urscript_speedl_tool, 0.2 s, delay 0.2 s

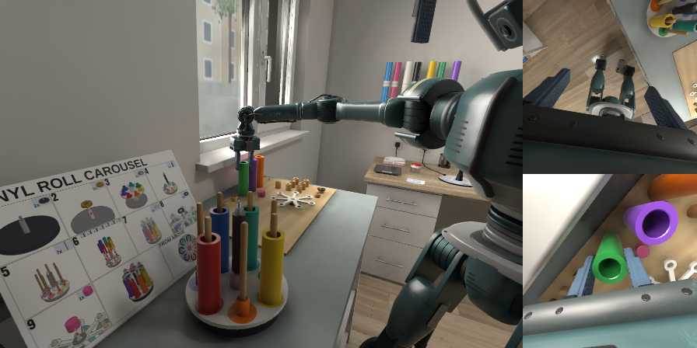R -61 292 1070, -5 99 9, 88 0 47, 42. L 210 -77 311, 0 100 0, -32 0 95, 110. Base. Camera 426, 1 29 96, 100 -4 0

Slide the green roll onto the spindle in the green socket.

speedl(in_tool([-0.036, -0.016, -0.124, 0.01, 0.00, -0.18]), a=5) # right
rq_move(168) # right
speedl(in_tool([0.000, 0.000, 0.000, 0.00, 0.00, 0.00]), a=5) # left
rq_move(0) # left
set_base([0.000, 0.000, 0.00])
